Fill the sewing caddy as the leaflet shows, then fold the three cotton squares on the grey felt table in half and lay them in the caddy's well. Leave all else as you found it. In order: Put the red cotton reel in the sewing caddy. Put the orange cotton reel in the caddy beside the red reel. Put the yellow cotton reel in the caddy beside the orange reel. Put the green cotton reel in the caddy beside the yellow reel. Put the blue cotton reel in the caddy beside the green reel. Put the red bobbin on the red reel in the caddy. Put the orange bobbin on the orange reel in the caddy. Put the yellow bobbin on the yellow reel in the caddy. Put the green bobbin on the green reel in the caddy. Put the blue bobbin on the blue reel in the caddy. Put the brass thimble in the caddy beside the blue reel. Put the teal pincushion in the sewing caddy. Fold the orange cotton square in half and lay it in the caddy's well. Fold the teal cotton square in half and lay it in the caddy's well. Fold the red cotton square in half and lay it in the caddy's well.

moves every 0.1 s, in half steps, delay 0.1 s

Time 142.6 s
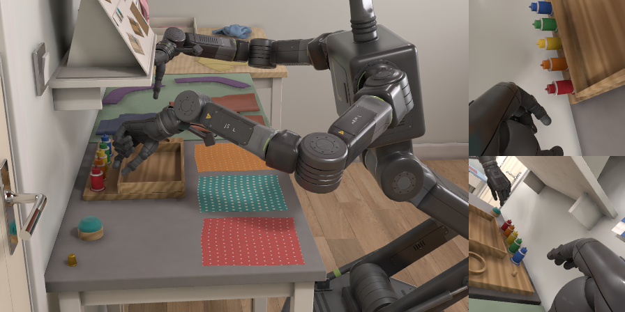C522 R437642732477582447468443425096t515488623i521606624m504606625r487607622l472604602e526630796 L438649597440569459557500418018t515476624i515431626m506456574r490460566l479461559e545629560

L495504408499486502500
L496504406499486502500e518490488
L494504407500486500500
L490504410500486500500
L488508416499486502500
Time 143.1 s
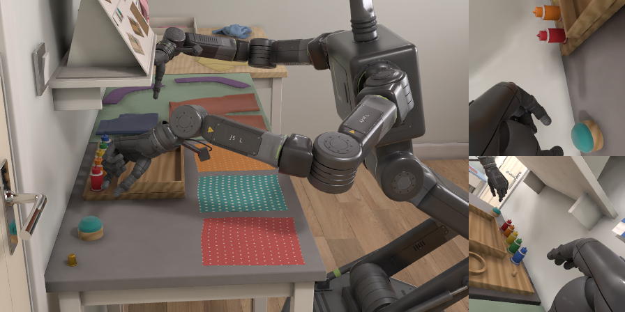C522 R437642732477582447468443425096t515488623i521606624m504606625r487607622l472604602e526630796 L436650573446569451567500425018t515476624i515431626m506456574r490460566l479461559e551627556

L488508422497486501500
L486508426499486502500
L481512433499488502500
L476522435500488500500
L469532443500490500500
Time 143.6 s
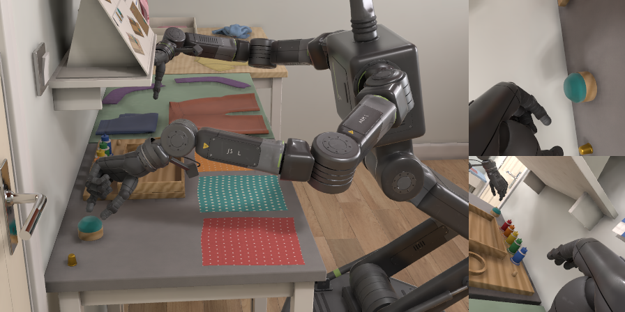C522 R437642732477582447468443425096t515488623i521606624m504606625r487607622l472604602e526630796 L432653552452568445575500434018t515476624i515431626m506456574r490460566l479461559e549628557

L463542451500492500500
L466542461497494501500
L473534470497494501500
L485520483
hold
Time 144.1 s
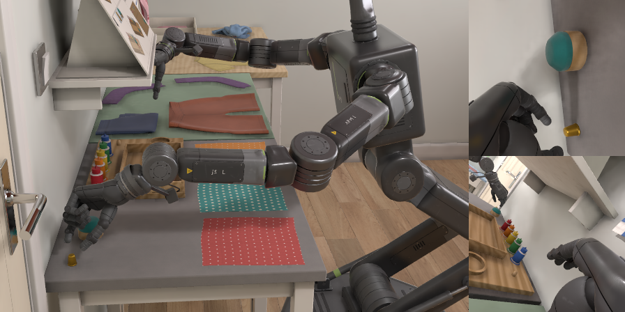C522 R437642732478582447468443425096t515488623i521606624m504606625r487607622l472604602e526630796 L424663540456568442580500439018t515476624i515431626m506456574r490460566l479461559e539630565

L500498500
hold
hold
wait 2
L503496503
hold
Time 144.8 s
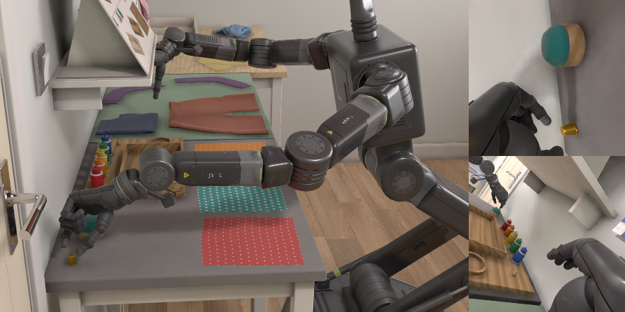C522 R437642732478582447468443425096t515488623i521606624m504606625r487607622l472604602e526630796 L422664539456568441580500440018t515476624i515431626m506456574r490460566l479461559e538630566

hold
L502498501
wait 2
L502504501
L502512501
L502522501
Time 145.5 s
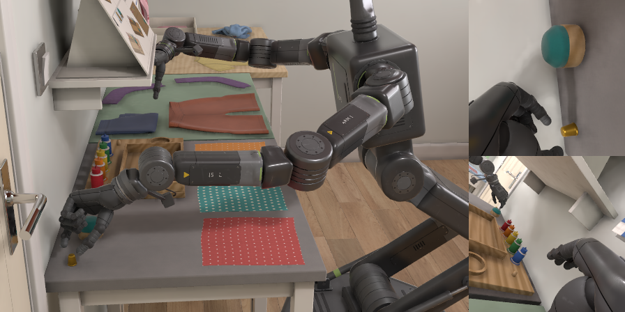C522 R437642732477582447468443425096t515488623i521606624m504606625r487607622l472604602e526630796 L422665539456568441580500440018t515476624i515431626m506456574r490460566l479461559e538631566

L500524500502500501500
L500520500
L501512503
L501506503
hold
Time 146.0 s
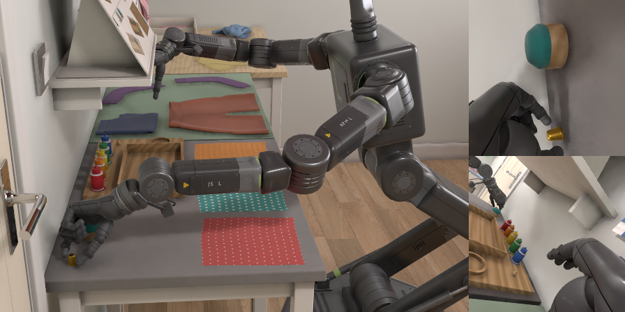C522 R437642732478582447468443425096t515488623i521606624m504606625r487607622l472604602e526630796 L422670539456568442580501440018t515476624i515431626m506456574r490460566l479461559e537633567

hold
Lt500497500i500503500
Lt500495500i500506500
hold
Lt500496500i500506500
Lt500496500i500506500
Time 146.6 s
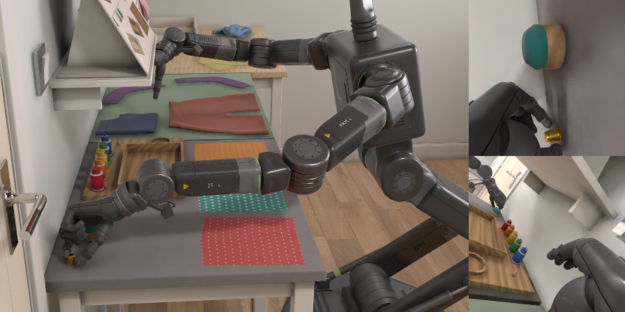C522 R437642732477582447468443425096t515488623i521606624m504606625r487607622l472604602e526630796 L422671539456568442580500440012t515472624i515435626m506456575r490460566l479461559e537633568

Lt500496500i501506500
Lt500496500i501505500
Lt500499500i500503499
Lt501495499i501506498m500500499r500500499
Lt501490497i502510496m500500497r500500497l501500498
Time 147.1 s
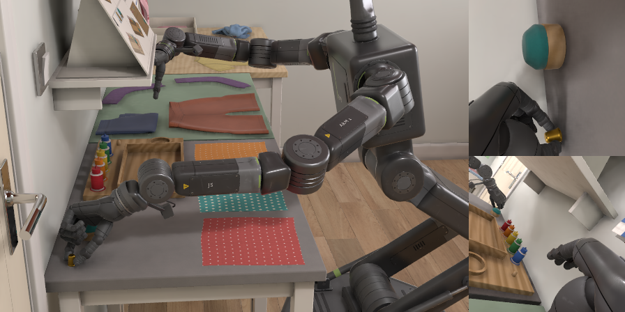C522 R437642732477582447468443425096t515488623i521606624m504606625r487607622l472604602e526630796 L422671539456568442580500440006t515469625i516441626m506456575r490460566l479461559e537633568

Lt501488496i502511496
Lm500500497r500500497l501499497
Lt501488496i501511496m500500497r500500497
Lm500500497r500500497l501500498
Lm500500497r500500497l500500498
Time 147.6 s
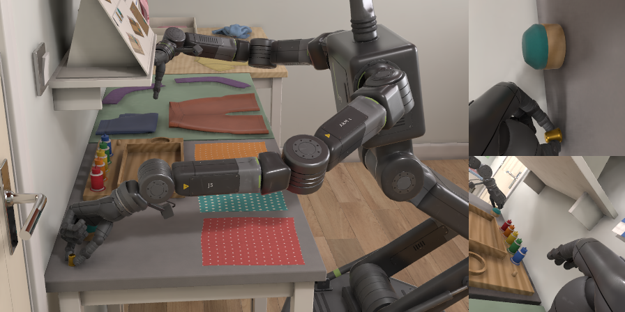C522 R437642732478582447468443425096t515488623i521606624m504606625r487607622l472604602e526630796 L422671539456568442580500440004t515468624i516443625m506456570r490460562l479460556e537633568

hold
L504484501t502488497i502511497m500500497r500499497l500500498
L504462501
L512442509498502499500m500500497r500499498l500499498
L526434527500508500500e530476469
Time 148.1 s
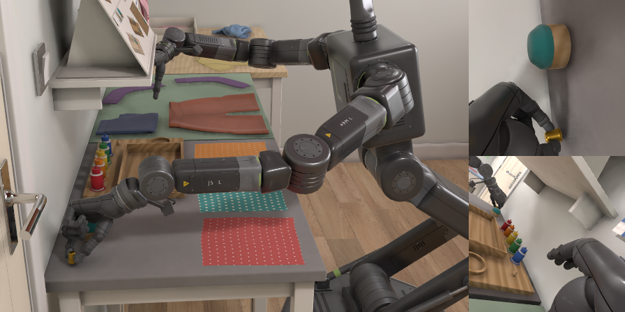C522 R437642732478582447468443425096t515488623i521606624m504606625r487607622l472604602e526630796 L422668539456568442580500440004t515468624i516442626m507456566r490459558l479460553e537632567

L544438547500510500500m500500497r499499498e550480455
L557452568500512500500e559488454
L554468581500512500500m500499498r500499499l500499499e550494466
L540480584500514500500
L526490587503516499500
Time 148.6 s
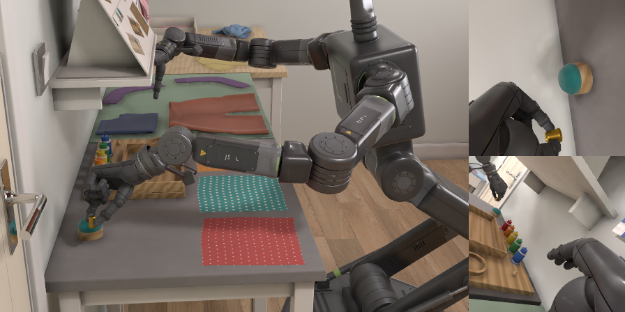C522 R437642732477582447468443425096t515488623i521606624m504606625r487607622l472604602e526630796 L432655552451568445575500433004t515468624i516442626m507455563r490458556l478459552e550628557

L520492592503516499500
L517492593501516498500
L517492595500516500500
L514494600500516500500
L512494601500516500500
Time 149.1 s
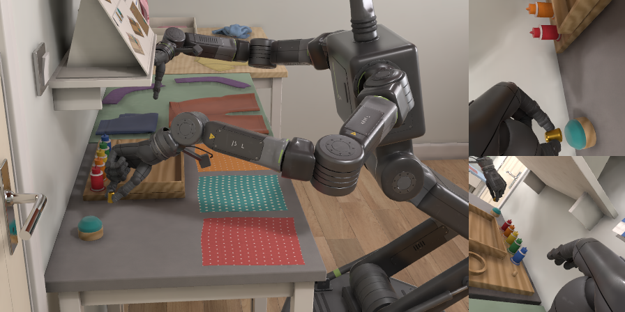C522 R437642732478582447468443425096t515488623i521606624m504606625r487607622l472604602e526630796 L437653576444568453564500424005t515468624i516442626m507455562r490458556l478458551e551629556

L508494604500516500500
L505494603500516500500e469502520
L503496602500516500500
L501496601502516501500
L499498601503516499500
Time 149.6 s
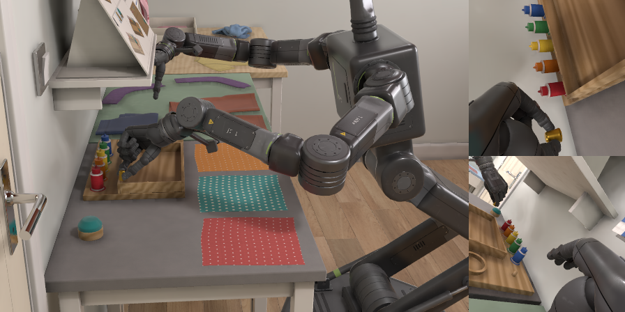C522 R437642732478582447468443425096t515488623i521606624m504606625r487607622l472604602e526630796 L439652603438568461553500415005t515468624i516442626m507455562r490458556l478458551e545630560

L497498600501516498500
L494496598500514500500
L494498598499514502500
L493498600500514500500t503488497r499499499
L492498602500512500500
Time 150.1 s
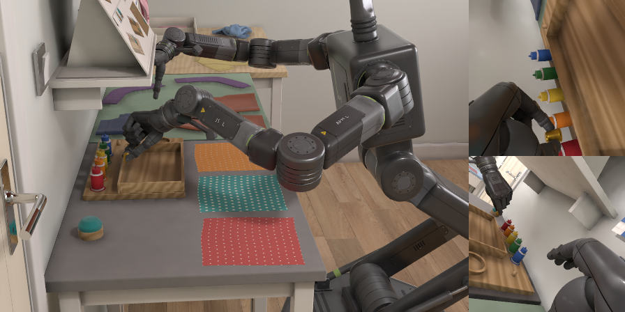C522 R437642732477582447468443425096t515488623i521606624m504606625r487607622l472604602e526630796 L437652629434568470541500409005t515468624i516442626m507455562r490458556l478458551e534633570

L492500602502512501500e454500557
L492502602502512501500
L492500598499512502500
L494502598500512500500
L493502594500512500500
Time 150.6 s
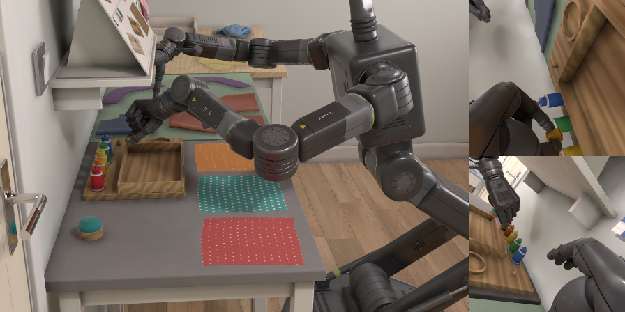C522 R437642732477582447468443425096t515488623i521606624m504606625r487607622l472604602e526630796 L435653656431568477531500405005t516468625i516442626m507455562r489457556l478458551e523633585

L492504591502514501500
L490504584501514503500
L489506577499512502500
L480512567500508500500
L465524557
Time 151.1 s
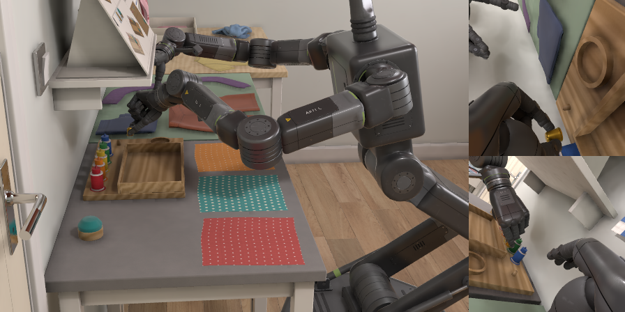C522 R437642732478582447468443425096t515488623i521606624m504606625r487607622l472604602e526630796 L432654680428568485520499402005t516468625i516442626m507455562r489457556l478458551e515634602

L458530541
L463528528
L477518515
L490508505
hold
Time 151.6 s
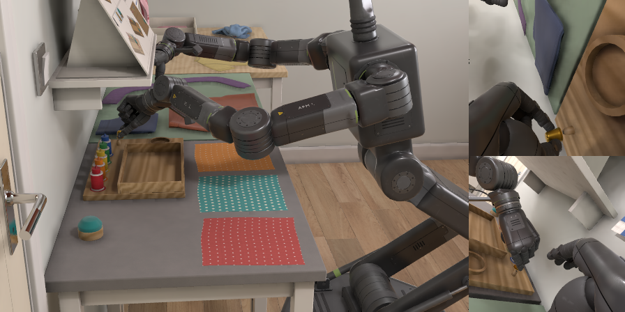C522 R437642732478582447468443425096t515488623i521606624m504606625r487607622l472604602e526630796 L423661690429569486519500402005t516468625i516442626m507455562r489457556l478458551e512634616

hold
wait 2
L503496497
L504496495
L502498494
L501498496
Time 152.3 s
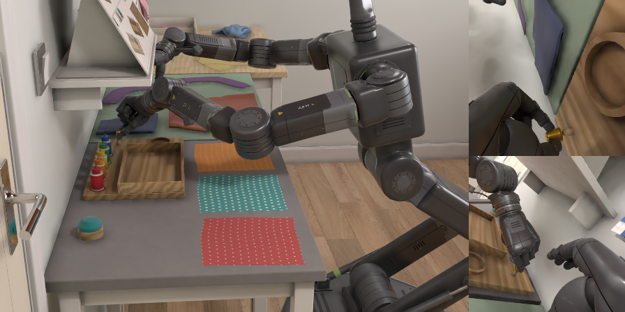C522 R437642732477582447468443425096t515488623i521606624m504606625r487607622l472604602e526630796 L422661690428568486519500402005t516468625i516442626m507455562r489457556l478458551e512634616

hold
hold
L502498501
L502500501
L502502501
L503504499
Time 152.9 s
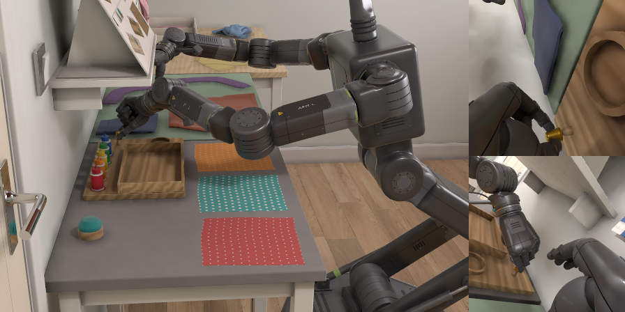C522 R437642732478582447468443425096t515488623i521606624m504606625r487607622l472604602e526630796 L422662690428569486519500402005t516468625i516442626m507455562r489457556l478458551e512634617

L503508499
L503510499
L503512499
L503512499
L503510499
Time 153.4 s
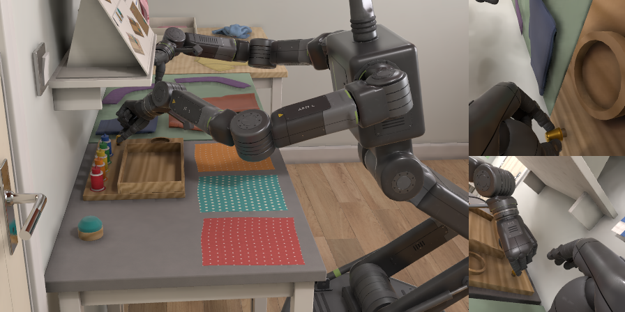C522 R437642732478582447468443425096t515488623i521606624m504606625r487607622l472604602e526630796 L422665690428568486519500402005t516468625i516442626m507455562r489457556l478458551e513636617

L503504499t500488496
L503500499
hold
hold
hold
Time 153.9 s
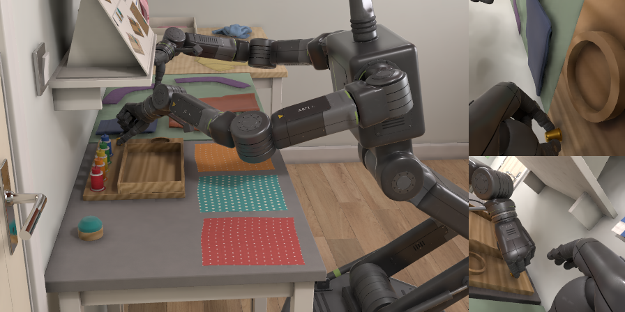C522 R437642732478582447468443425096t515488623i521606624m504606625r487607622l472604602e526630796 L422666690428568486519500402004t515467624i516442626m507455562r489457556l478458551e513637617

Lt501494498i501506498
Lt501500500i500501500
Lt500501500i500499500
Lt500501500i500498500
Lt500502500i500498500
Lt500502500i500497500
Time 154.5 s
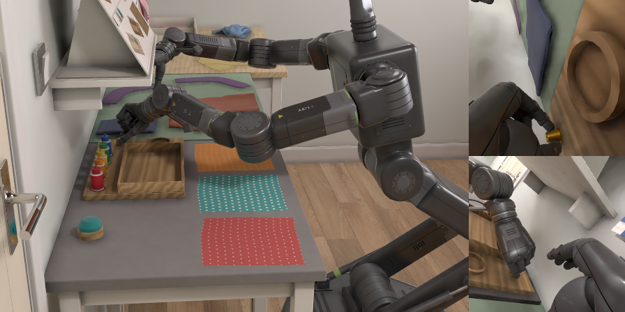C522 R437642732478582447468443425096t515488623i521606624m504606625r487607622l472604602e526630796 L422666690428569486519500402007t515469624i516440626m507455562r489457556l478458551e513637617

Lt500507500i499491499m500501504r500502504l500501503
Lt500505500m500500505
Lt500502500i499495500m500501507r500502507l501502506
Lm500500503l501501503
Lm500502505r500500504l500500503
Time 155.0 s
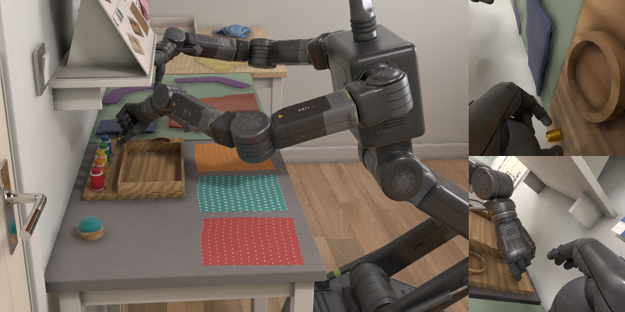C522 R437642732478582447468443425096t515488623i521606624m504606625r487607622l472604602e526630796 L422666690428568486519500402017t515475624i515431625m507455567r490459560l478460555e513637617

Ll500500502
Lm500501504r500500502
hold
Lr500500502l501500501
L503494499t500502500i500499500m499499501
L507478498t500504500i500497500e497484497
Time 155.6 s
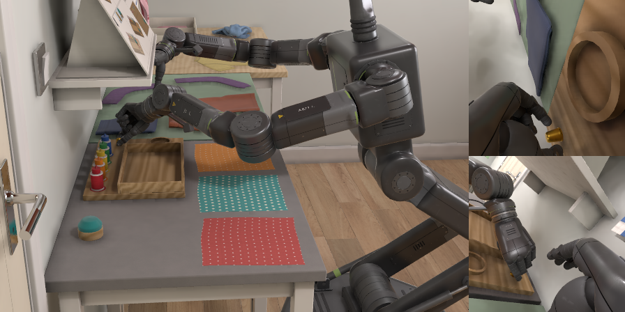C522 R437642732478582447468443425096t515488623i521606624m504606625r487607622l472604602e526630796 L422666690428568486519500402016t515474624i515431626m507457573r490460566l478460559e513637617

L510458497t500502500i500499500
L515446495501496498500t500506500i500494500
L523446492502492494500t500501500i500499500
L529448481504488491500t500506500i500494499
L532454467504486489500t500501500i500499499
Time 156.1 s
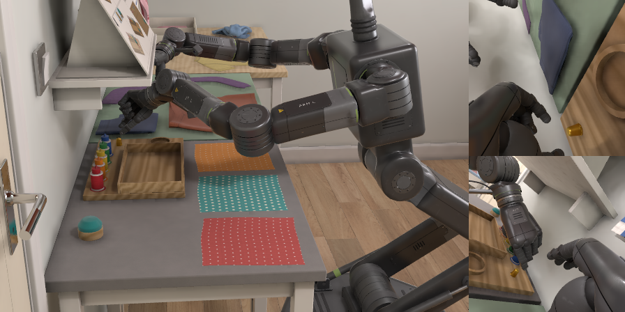C522 R437642732478582447468443425096t515488623i521606624m504606625r487607622l472604602e526630796 L426656689431570484522500402023t515480624i516427626m506456574r490459566l479460559e512632615

L538460448503484486500t500506500i499494500
L543466435503484486500t500502500i499498500
L546472426505486487500t500507500i500493500
L544480427504488489500t500502500i500499500
L538490436502490490500t500506500i500494500
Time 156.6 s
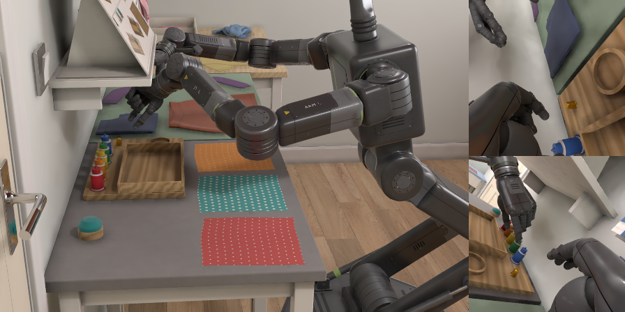C522 R437642732478582447468443425096t515488623i521606624m504606625r487607622l472604602e526630796 L436648674441578479535501406034t515486625i515420625m506456574r490459566l479460559e514629602

L530496452501492492500t500509500i500491500
L517498472
hold
hold
hold
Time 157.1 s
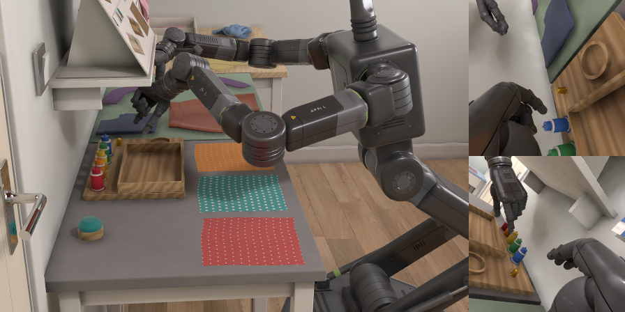C522 R437642732478582447468443425096t515488623i521606624m504606625r487607622l472604602e526630796 L441647666446581477539500408047t515495625i515411625m506456574r490459566l479460559e518629594

hold
Li500499500m500500501
Lt500504500i502495500m500499511
Lt500510500i505490500m499486535
Lt500514499i506489500m499463546
Lt500512498i506490499m501443536
Li504494499m502454516
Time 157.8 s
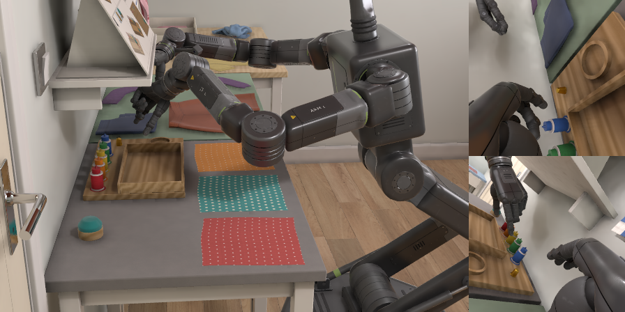C522 R437642732478582447468443425096t515488623i521606624m504606625r487607622l472604602e526630796 L441647666446581477539500408070t515506624i520400626m505443610r490459566l479460559e518629594

Lm501473502
hold
Lm500496499
hold
hold
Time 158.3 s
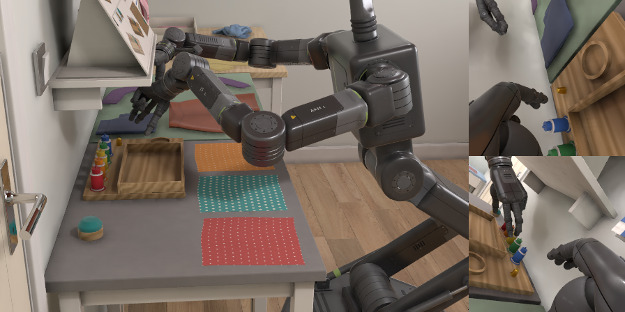C522 R437642732477582447468443425096t515488623i521606624m504606625r487607622l472604602e526630796 L441647666446581477539500408097t515512623i523395625m506394625r490459566l479460559e518629594

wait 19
L507498477500496500500t500499501m500501500
L511500451503490499500t500498501i500501500m500502500e516498465
L514502422503484497500m500502500
L515502407503482497500t500498501i500502501m500502500
L517504401501480496500t500497501
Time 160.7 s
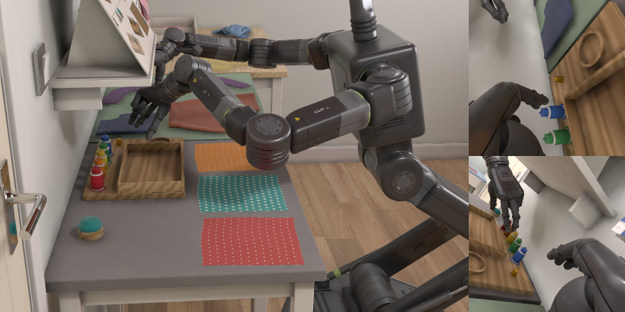C522 R437642732478582447468443425096t515488623i521606624m504606625r487607622l472604602e526630796 L442647657448582474545501411097t515511623i523399626m506395625r490459566l479460559e521629587

L515504401501480496500t500492502i500501500m500504500r500500498l500500499
L513504402504480495500t500498501i501500500m501500500r500501500l500501500
L512504404504480495500t500496501m500502500r500500499
L512504404503478497500t500501500i500500499m500502500r500500501
L512506404501478496500t500499500i499500500m500501500
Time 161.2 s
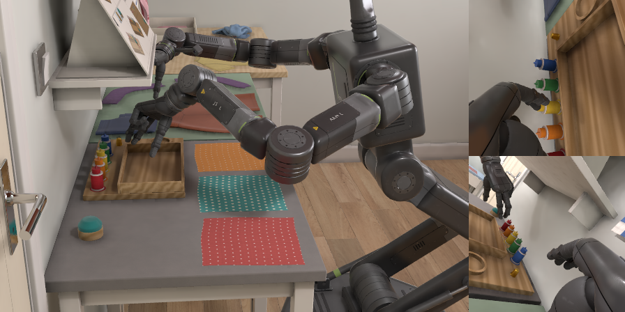C522 R437642732477582447468443425096t515488623i521606624m504606625r487607622l472604602e526630796 L446649632456584468560501420093t515506625i524399626m507398625r490460566l478461559e531631573

L509506405502480494500t500495501i500502500m500503500r500500499l501499499e537492461
L508506409504480495500t500498500i500504500m500505500r501500500l501500500
L506506408504478495500l500500501
L504506407504478495500t500501499i500503500m500504500r500500501l500500501
L495506403507478494500t500499499i500502500
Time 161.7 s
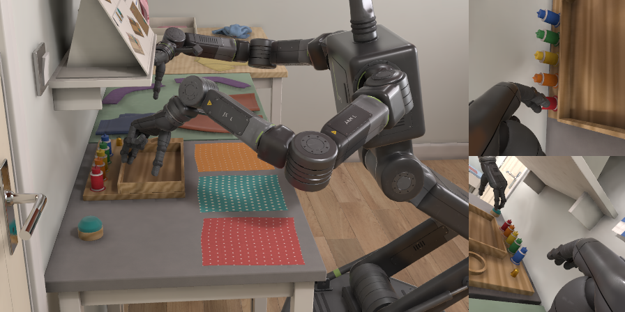C522 R437642732478582447468443425096t515488623i521606624m504606625r487607622l472604602e526631796 L448651607466587463574501433085t515503625i524404626m506403625r491460566l479461559e541630563

L484506399511476494500t500498500i500504500m500503500
L469506398511474494500t500497500
L459508402511474494500i500499500
L449508411511474494500t500493500i500501500m500504500r500500498l500500498
L445510422510476495500t500498500i500503500r500500499l501500500
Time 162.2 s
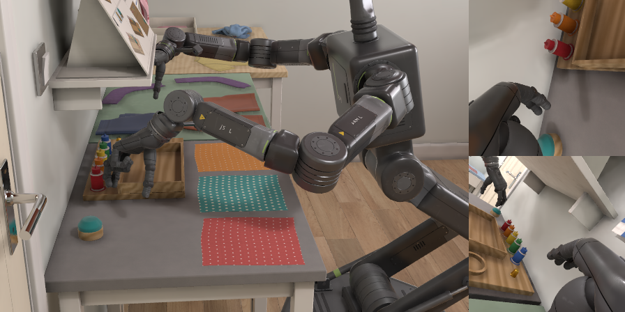C522 R437642732477582447468443425096t515488623i521606624m504606625r487607622l472604602e526631796 L442654582479591465587501450078t515500625i523407626m506407625r490460566l479461560e543629561

L441512442508478497500t500498500r500500501l500500501
L441514460508478497500t500498500i500503500m500502500r500500501l500500501
L449514478505482498500t500499500i500499500
L460510486503488499500t500494500i500501500m500504500r500500498l500500498
L479504494t500499500m500501500r500500499l501500500
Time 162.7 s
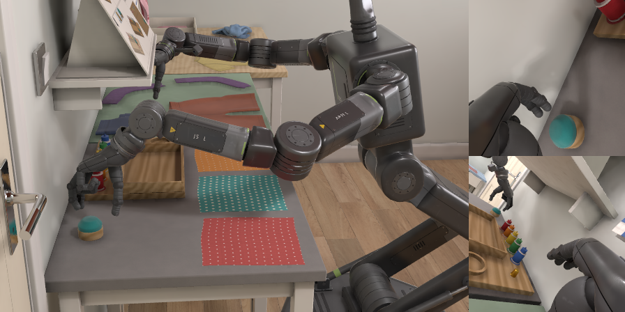C522 R437642732477582447468443425096t515488623i521606624m504606625r487607622l472604602e526630796 L428658568491595471595500468070t515495625i523410626m506411625r490460566l479461560e531627572

L494498500499498502500t500499500m500502500
Lt500502500m500498500r500500501l500500501
L502498501
hold
hold
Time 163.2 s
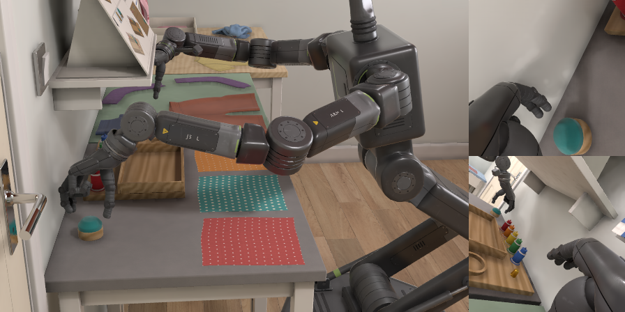C522 R437642732477582447468443425096t515488623i521606624m504606625r487607622l472604602e526630796 L425659567491595470596500471068t515494625i523411626m506412625r490460566l479461560e528626575

hold
hold
L503496503
hold
hold
hold
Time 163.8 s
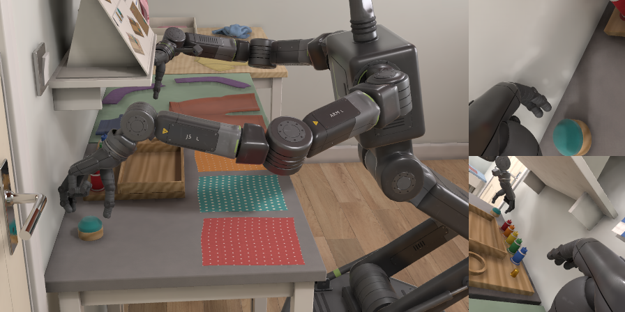C522 R437642732477582447468443425096t515488623i521606624m504606625r487607622l472604602e526630796 L425659568491595470596500471069t515494625i523411626m506412625r490460566l479461560e528626575

L503506499
L503512499
L503522499e502504501
L503526499
L504528500
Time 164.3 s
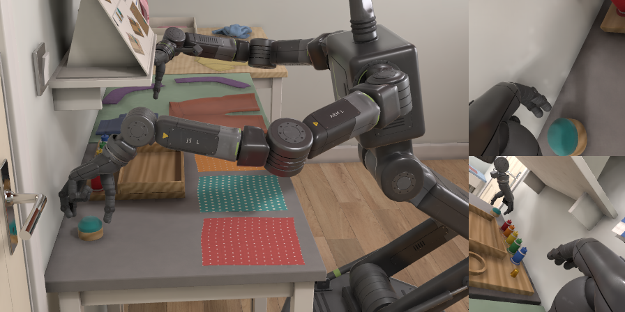C522 R437642732477582447468443425096t515488623i521606624m504606625r487607622l472604602e526630796 L425663567491595470596500471069t515494625i523411626m506412625r490460566l479461560e528627575

L504528500
L503522499
L503514499
L502506501
hold
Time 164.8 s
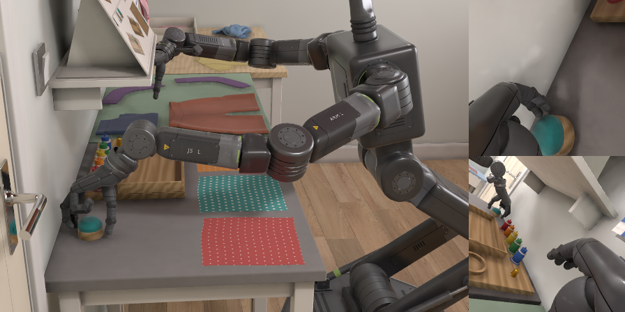C522 R437642732478582447468443425096t515488623i521606624m504606625r487607622l472604602e526630796 L425669567491595470596500471069t515494625i523411626m506412625r490460566l479461560e529629574

hold
Li500501500m500503500
Lt500495500i500507500m500508500
Lt500491500i500510500m500512500
Lt500491500i500510500m500512500
Lt500491500i500510500m500505500
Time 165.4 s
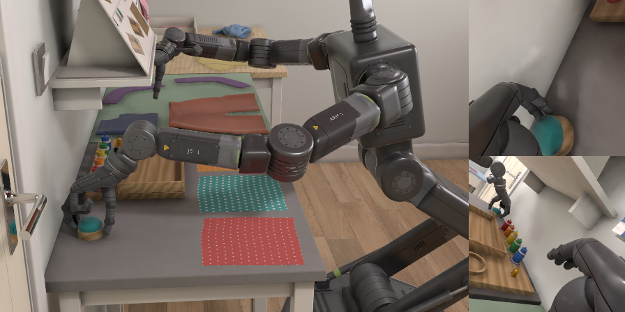C522 R437642732477582447468443425096t515488623i521606624m504606625r487607622l472604602e526630796 L425669567491595470596500471054t515488625i523419626m506421625r490460566l479461560e529629575

Lt500492500i500505500m500505500
Lt500500499i500501499m500502499
Lt500494499i500504499m500506499r500500498l500500498
Lt501487498i499507499m500508498r500500497l501500497
Lt501483498i499507499m500508498r500500497
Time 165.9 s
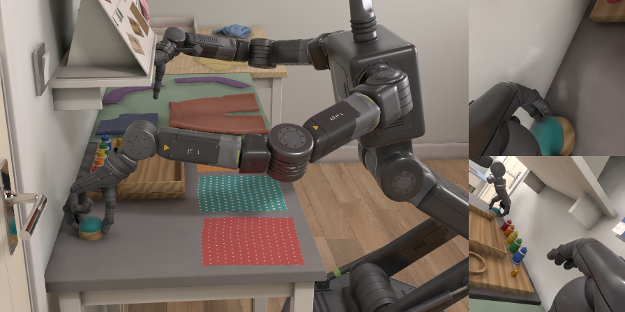C522 R437642732478582447468443425096t515488623i521606624m504606625r487607622l472604602e526630796 L425669567491595470596500471047t515486625i524425625m506426625r490460565l478461559e529629575

Lt501481497i499509499m500510498r500500497l501499497
Lr500500497
Li499510499r500500497l500500498
Lm500510497r500500497l500500498
hold
Lr500499497l500499498
L504486500
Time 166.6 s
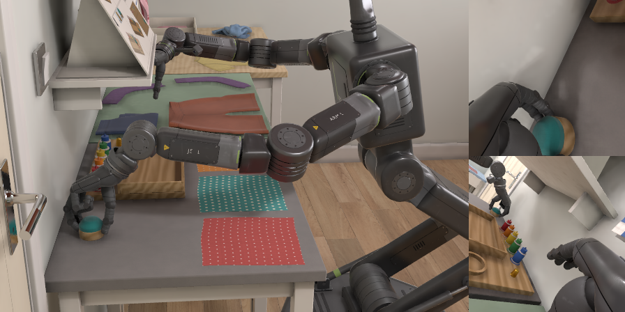C522 R437642732477582447468443425096t515488623i521606624m504606625r487607622l472604602e526630796 L425669567491595470596500471045t515485625i523426626m507426626r490460559l479460554e529629575

L506464500
L518446509502502501500r499499499l500499499
L539440522502504501500
L558448538500506500500
L569462553500508500500r500498499
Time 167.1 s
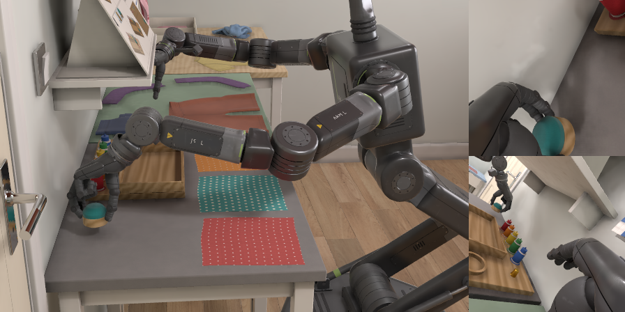C522 R437642732478582447468443425096t515488623i521606624m504606625r487607622l472604602e526630796 L428660569490595471595501469045t515486625i523426626m507426626r490459557l478459552e532627571

L569476566501510498500
L565482575501512498500
L558486583501512498500e522500483
L555490590501512498500
L548490592501512498500
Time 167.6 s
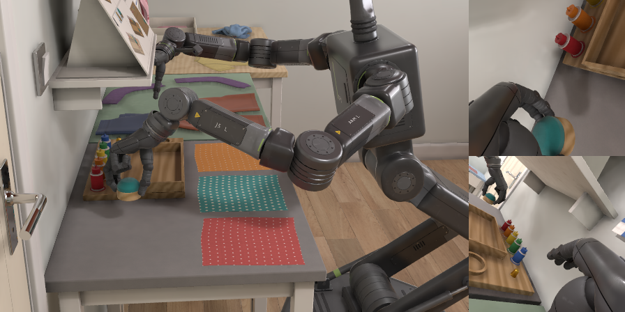C522 R437642732478582447468443425096t515488623i521606624m504606625r487607622l472604602e526631796 L445654586487595471592501461045t515486625i523426626m507426626r490457556l478458551e542629562

L537492592503512499500
L524494591503512499500
L513498593501510498500
L506498593500510500500
L505496592500510500500
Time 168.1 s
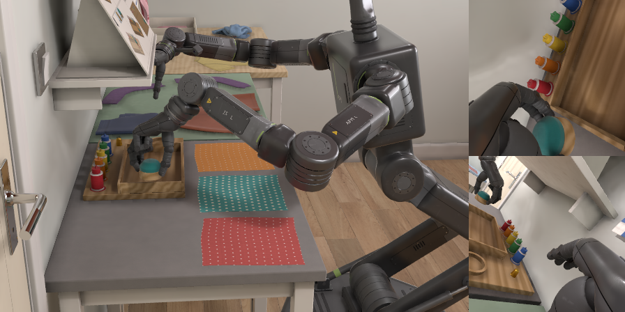C522 R437642732478582447468443425096t515488623i521606624m504606625r487607622l472604602e526630796 L453652610485595473588500452045t515486625i523426626m507426626r490457556l478458551e539630565

L504496594500510500500e461498540
L501496595500510500500
L501498595502510501500
L501500595502510501500
L499498596500510500500
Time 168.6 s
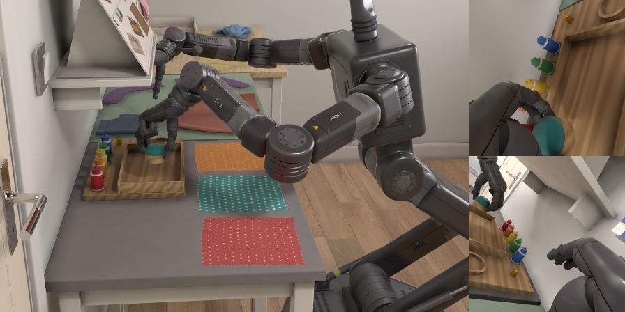C522 R437642732477582447468443425096t515488623i521606624m504606625r487607622l472604602e526630796 L453652634483595475583500444045t515486625i523426626m507426626r490457556l478458551e529630576

L498498598500510500500
L498498598500510500500
L499498596500510500500
L498500598502510501500e467492569
L495500595501510503500
